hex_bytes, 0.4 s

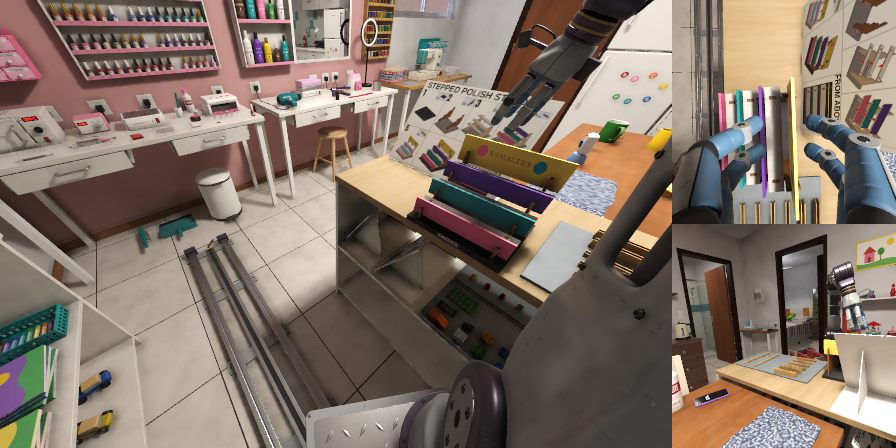R 395 154 537, -14 95 28, 77 -7 64, 46, tips 18 -31 146, 18 31 146, -18 32 146, -18 -30 146. Base. Camera 407, 0 66 75, 100 0 0

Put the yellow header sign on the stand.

75650862A6BB6F37AA9DD8008008008007F18028007E4802800800800800800800
